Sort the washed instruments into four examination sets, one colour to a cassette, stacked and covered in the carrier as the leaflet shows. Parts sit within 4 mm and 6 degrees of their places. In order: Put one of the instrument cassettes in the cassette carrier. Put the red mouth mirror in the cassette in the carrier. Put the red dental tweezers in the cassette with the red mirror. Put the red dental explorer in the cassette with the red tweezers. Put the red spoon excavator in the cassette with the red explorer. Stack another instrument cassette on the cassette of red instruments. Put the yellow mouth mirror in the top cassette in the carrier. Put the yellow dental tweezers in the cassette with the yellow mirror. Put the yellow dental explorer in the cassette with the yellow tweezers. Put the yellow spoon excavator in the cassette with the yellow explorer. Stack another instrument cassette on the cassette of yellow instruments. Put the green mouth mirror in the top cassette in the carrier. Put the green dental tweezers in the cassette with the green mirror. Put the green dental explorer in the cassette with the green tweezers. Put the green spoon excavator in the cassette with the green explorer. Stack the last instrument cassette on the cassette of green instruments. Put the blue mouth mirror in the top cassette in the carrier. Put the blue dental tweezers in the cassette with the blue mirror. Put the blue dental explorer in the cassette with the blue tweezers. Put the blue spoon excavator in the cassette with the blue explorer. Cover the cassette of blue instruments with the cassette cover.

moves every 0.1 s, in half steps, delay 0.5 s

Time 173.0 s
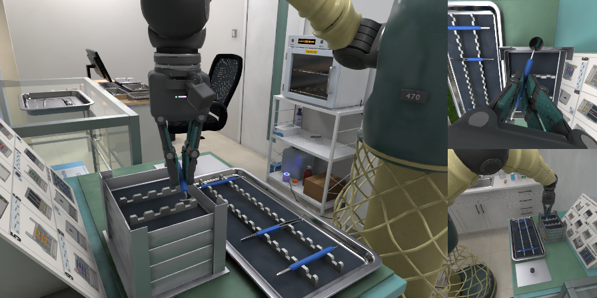C521 R480548358500600500404500471009e506439468

R504508501
hold
R502502501
hold
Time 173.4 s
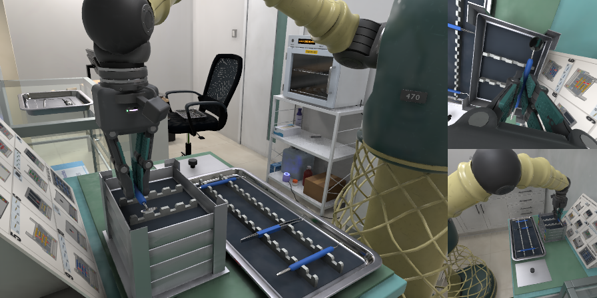C521 R465553356500600500414500448009e501449466

R504500501
hold
hold
hold
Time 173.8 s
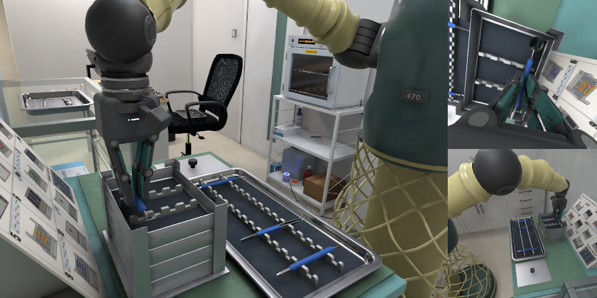C521 R465556356499600500414499448009e501450466

R504512501500502500500
R504524501
R504524501
R501516503
R501508503500500500500
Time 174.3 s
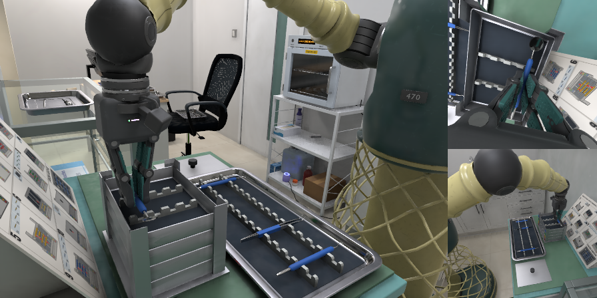C521 R465556356499600499414499448009e501450466

R503502503500500500510
R504500501500500500503
R502498501
R502484501
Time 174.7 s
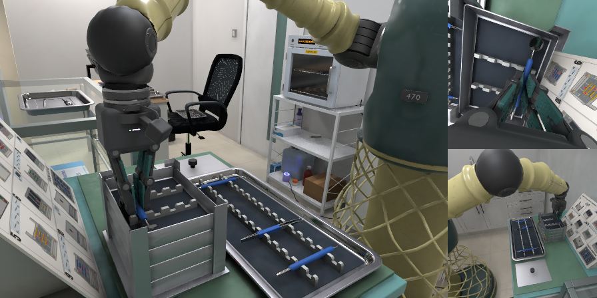C521 R466560356499600500414499449009e500451465

R508468502500502500500
R529458509500514500500e506494494
R555458518500530500500e511478497
R584472525500546500500e522460497
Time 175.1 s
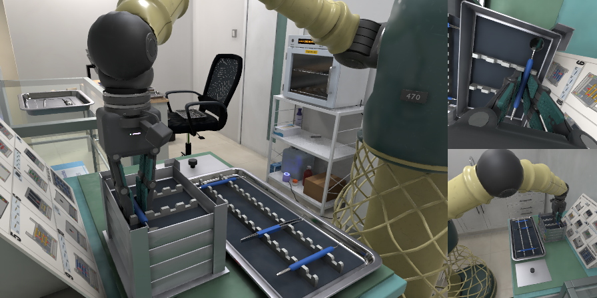C521 R466561356500600499414499449015e500452465

R608490531500558500500e530452491
R619500534500562500500e537450484
R619500534501564498500e545448479
R617502534501564498500e549450472
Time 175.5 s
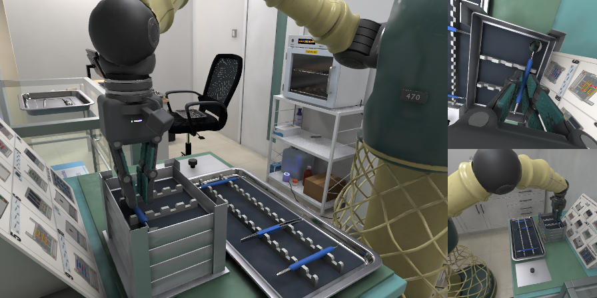C521 R468555357500600499412499453012e501448466

R613506534501564498500e553454465
R601518531501564498500e553464454
R589534524501564498500e550478443
R571554521500564500500e544496428
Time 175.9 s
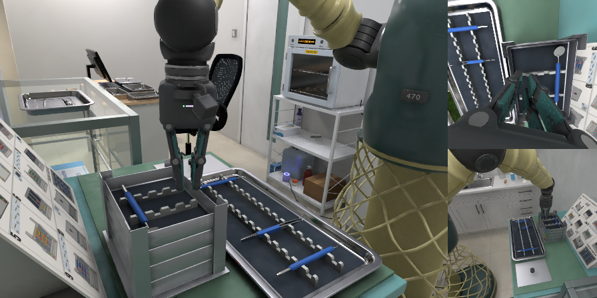C521 R489552363499600499400499491012e509433470

R556570516500562500500
R536576512501556498500
R523574507501548498500
R511558506500532500500
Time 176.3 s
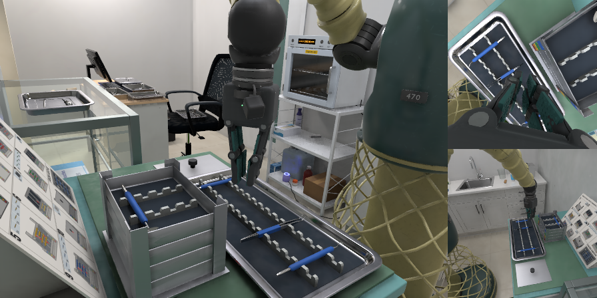C521 R513554370499600499408500539012e524418466

R505536504500518500500
R503518503
R501510503
hold
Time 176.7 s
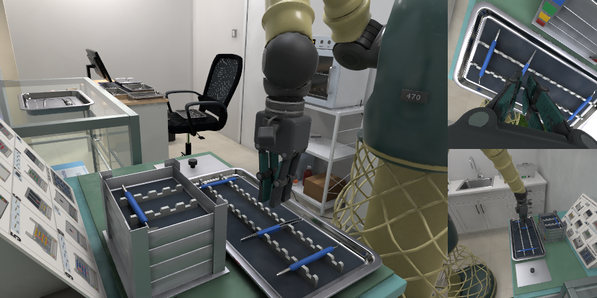C521 R525567373498600499435500576012e536414451

R502502501
hold
hold
hold
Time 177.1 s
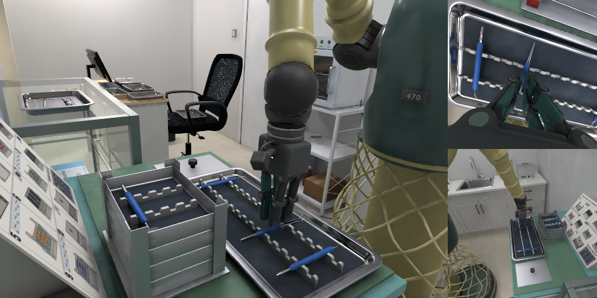C521 R526576374499600500449500586012e539418443

hold
hold
R502514501
R502526501
R502526501
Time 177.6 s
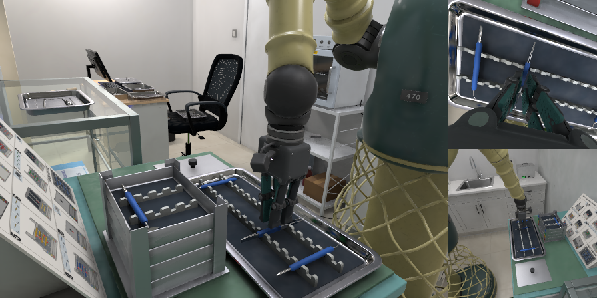C521 R526577374499600500449500586012e539418443

R502518501
hold
R503502503497500501494
hold
hold
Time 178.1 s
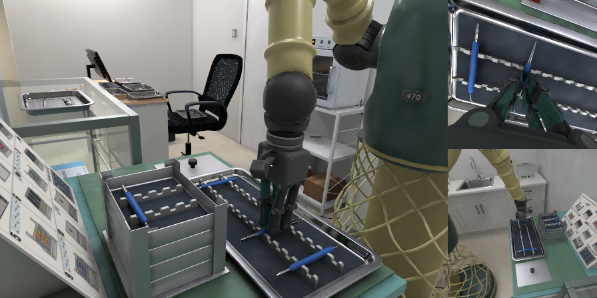C521 R526580374499600500449500586012e538420441

hold
R502498501
R502486501e475518507
R501472503500502500500
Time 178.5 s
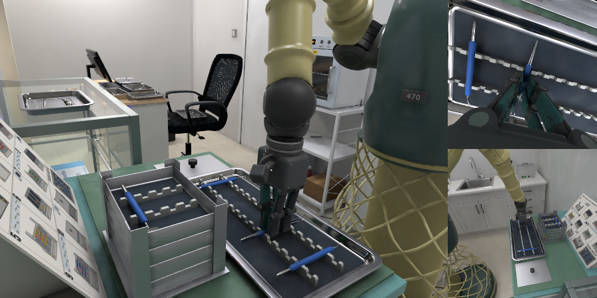C521 R526582374498600499449500586009e538421440

R501452503500514500500
R500434500500528500500
R494418498500542500500
R486412498500552500500
R473418493500558500500e513480517
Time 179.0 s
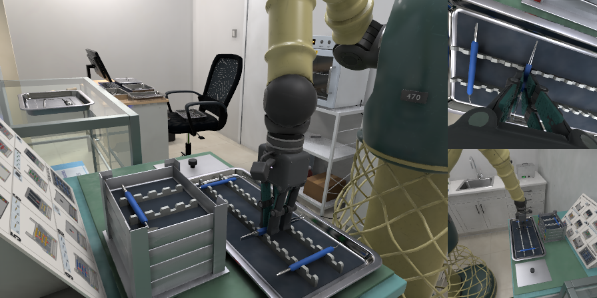C521 R526580374498600499449500586009e538420441

R459430489501560498500
R442446485501560498500
R430460484500560500500
R416474479500560500500
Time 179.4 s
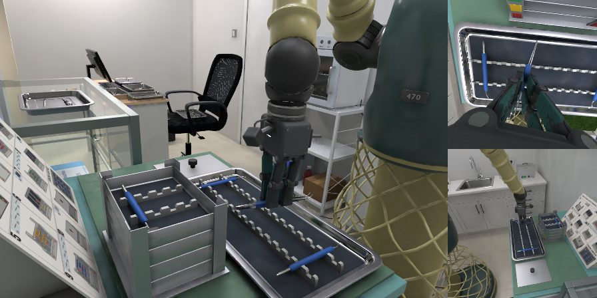C521 R525564374498600499472501596009e543411447

R405486476500560500500e470546455
R397498475502558501500e462558448
R391502473501560503500e459568445
R391504473499560502500e460574443
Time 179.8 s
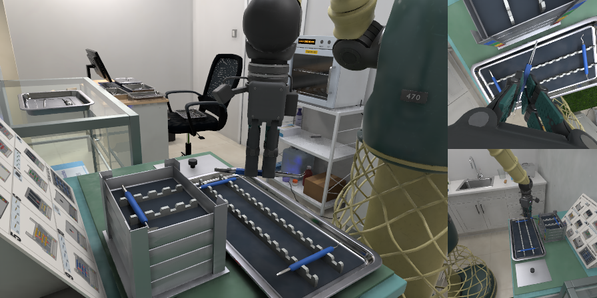C521 R514550371499600499517501599009e549405452

R397506475499556502500e460578443
R422520481499544502500
R449534488499528502500
R476534496499514504500
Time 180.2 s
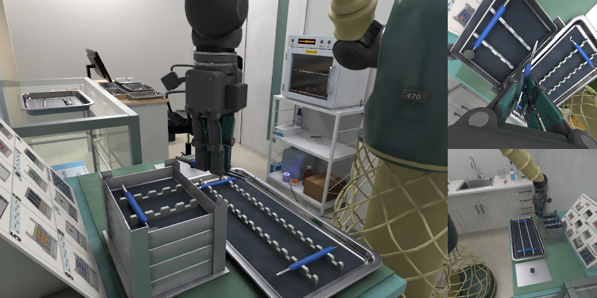C521 R493547365499600501559500581009e547409446

R496526501
R504516501
R504510501
hold
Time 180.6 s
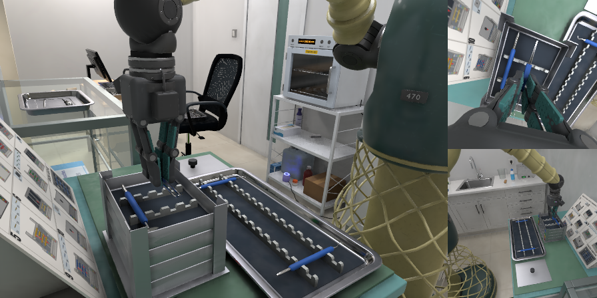C521 R473550360500600501584500554009e541420438

hold
hold
hold
hold
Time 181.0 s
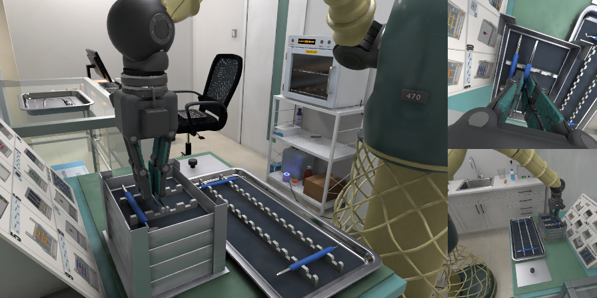C521 R471555359499600500586501550009e539424435

hold
hold
R501514503499498497500
R501526503
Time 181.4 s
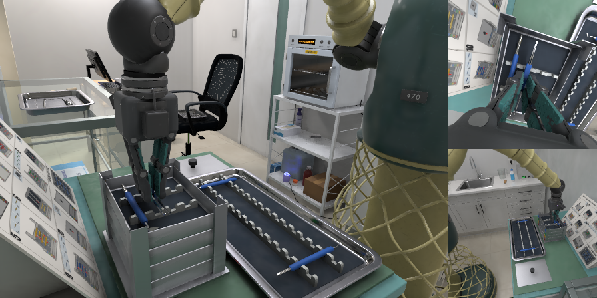C521 R471555360498600500586501550009e539424434

R499526502
R500518500
R504508501
R504502501500500500503
hold
